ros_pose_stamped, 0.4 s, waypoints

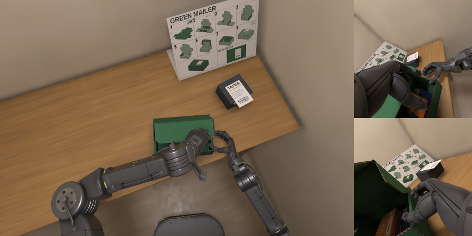R 552 -122 885, 53 82 -21, 84 -54 0, 44, tips 12 11 105, 18 68 105, 4 68 105, -10 68 102, -24 70 91. L 495 -48 1024, -2 -10 -100, -78 63 -5, 68, tips 13 2 105, 18 -81 105, 4 -77 105, -11 -81 102, -23 -81 89. Base. Camera 336 45 1788, 34 -3 -94, -9 -100 0
right_pose: {position: {x: 0.5524, y: -0.1223, z: 0.8847}, orientation: {x: -0.684, y: -0.373, z: -0.551, w: 0.299}}
right_gripper: {position: 0.0437}
right_thumb: {thumb_x: 0.0124, thumb_y: 0.0114, thumb_z: 0.1046}
right_index: {index_x: 0.0178, index_y: 0.0676, index_z: 0.1053}
right_middle: {middle_x: 0.0037, middle_y: 0.0679, middle_z: 0.1049}
right_ring: {ring_x: -0.0102, ring_y: 0.0680, ring_z: 0.1021}
right_little: {little_x: -0.0236, little_y: 0.0699, little_z: 0.0913}
left_pose: {position: {x: 0.4946, y: -0.0482, z: 1.0237}, orientation: {x: 0.429, y: -0.902, z: 0.040, w: 0.029}}
left_gripper: {position: 0.0683}
left_thumb: {thumb_x: 0.0126, thumb_y: 0.0018, thumb_z: 0.1046}
left_index: {index_x: 0.0178, index_y: -0.0806, index_z: 0.1054}
left_middle: {middle_x: 0.0041, middle_y: -0.0775, middle_z: 0.1051}
left_ring: {ring_x: -0.0107, ring_y: -0.0813, ring_z: 0.1024}
left_little: {little_x: -0.0233, little_y: -0.0810, little_z: 0.0894}
base: {forward: 0.0000, left: 0.0000, turn_left: 0.000}

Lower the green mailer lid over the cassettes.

right_pose: {position: {x: 0.5525, y: -0.1227, z: 0.8827}, orientation: {x: -0.684, y: -0.375, z: -0.551, w: 0.298}}
right_gripper: {position: 0.0447}
right_thumb: {thumb_x: 0.0074, thumb_y: 0.0102, thumb_z: 0.1037}
right_index: {index_x: 0.0178, index_y: 0.0671, index_z: 0.1052}
right_middle: {middle_x: 0.0037, middle_y: 0.0674, middle_z: 0.1048}
right_ring: {ring_x: -0.0102, ring_y: 0.0677, ring_z: 0.1021}
right_little: {little_x: -0.0236, little_y: 0.0700, little_z: 0.0913}
left_pose: {position: {x: 0.5102, y: -0.0434, z: 1.0280}, orientation: {x: 0.293, y: -0.955, z: -0.036, w: -0.014}}
left_gripper: {position: 0.0702}
left_thumb: {thumb_x: 0.0127, thumb_y: 0.0018, thumb_z: 0.1046}
left_index: {index_x: 0.0171, index_y: -0.0801, index_z: 0.1052}
left_middle: {middle_x: 0.0027, middle_y: -0.0828, middle_z: 0.1059}
left_ring: {ring_x: -0.0105, ring_y: -0.0805, ring_z: 0.1024}
left_little: {little_x: -0.0233, little_y: -0.0804, little_z: 0.0896}
